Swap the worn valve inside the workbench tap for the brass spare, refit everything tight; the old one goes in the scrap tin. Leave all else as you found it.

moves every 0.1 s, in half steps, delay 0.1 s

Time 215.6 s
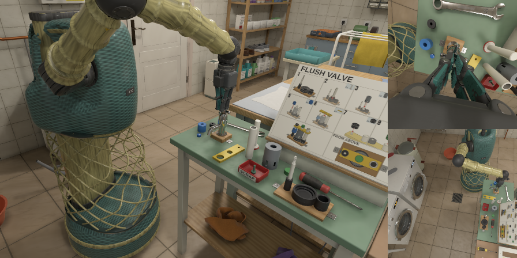C529 R534605497500600500565500424008e461501413

R498500513500610500500
R500500513500610500500
R504500512500608500500
R506500511500608500500
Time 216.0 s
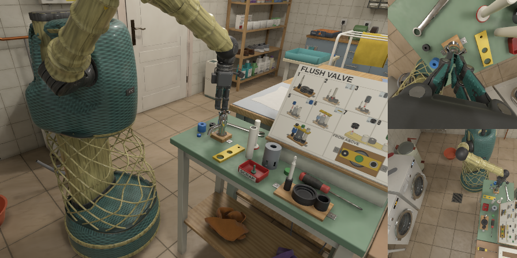C529 R533605499500600500488500401008e458489425

R507500510500610500500
R509500509500610500500e490446589
R510500506498610501500e491448595
R512500505497610499500
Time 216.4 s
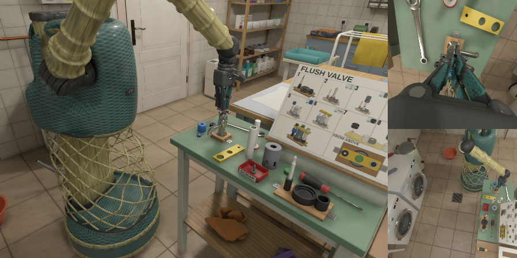C529 R534605501500600501419500441008e456478441

R513500502497610499500
R512500501499610498500
R510500497499608498500
R509500495500606500500
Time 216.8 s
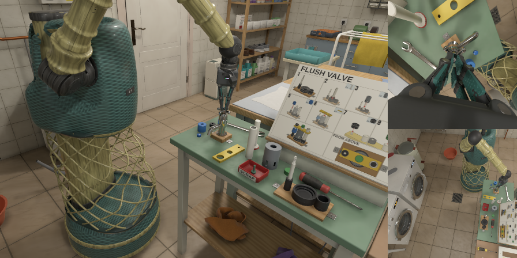C529 R537605502500600500402500521008e455470461

R509500495498592501500e496488565
R504498498498552501500e498496526
R502496499
R500496500e499500489
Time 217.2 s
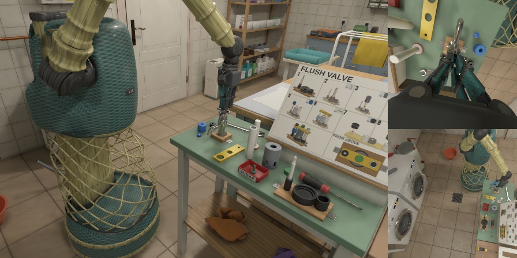C529 R538605501500600500433500574008e454467473

Re500500491
hold
hold
R500496500500500500510
